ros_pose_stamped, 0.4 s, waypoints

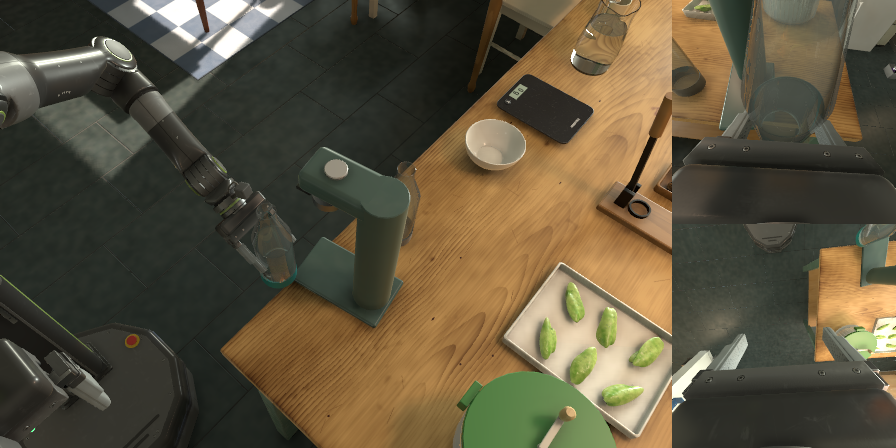R 597 81 631, 0 0 -100, 0 100 0, 110. L 379 505 122, 82 4 -57, 5 -100 0, 79. Camera 826 194 1097, -35 39 -85, 74 67 0
right_pose: {position: {x: 0.5972, y: 0.0812, z: 0.6310}, orientation: {x: 0.000, y: -1.000, z: 0.001, w: 0.001}}
right_gripper: {position: 0.1100}
left_pose: {position: {x: 0.3791, y: 0.5046, z: 0.1224}, orientation: {x: -0.887, y: -0.022, z: -0.462, w: 0.012}}
left_gripper: {position: 0.0792}

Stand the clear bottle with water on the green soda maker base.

right_pose: {position: {x: 0.5983, y: 0.0812, z: 0.6307}, orientation: {x: 0.000, y: -1.000, z: 0.001, w: 0.002}}
left_pose: {position: {x: 0.3630, y: 0.5681, z: 0.1217}, orientation: {x: -0.885, y: -0.052, z: -0.462, w: 0.028}}
left_gripper: {position: 0.0691}
